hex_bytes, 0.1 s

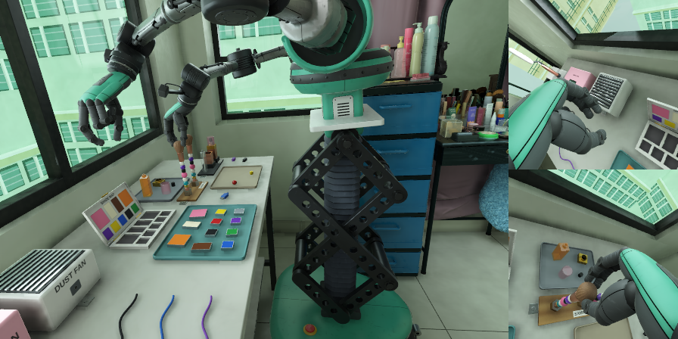R -260 219 918, -1 100 0, -79 -1 61, 22, tips 13 28 124, 24 66 126, 7 65 125, -10 43 56, -22 42 51. L -332 127 632, 0 100 0, 65 0 76, 24, tips 15 -27 125, 24 -67 126, 6 -67 125, -10 -40 66, -21 -39 60. Base. Camera 414, -3 34 94, 100 8 0

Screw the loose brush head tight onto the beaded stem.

80080080080180276CEB0800800800800800800800800800800800800800800800800800800800800800BDE800800800800800800800800800800800800800800800800800800
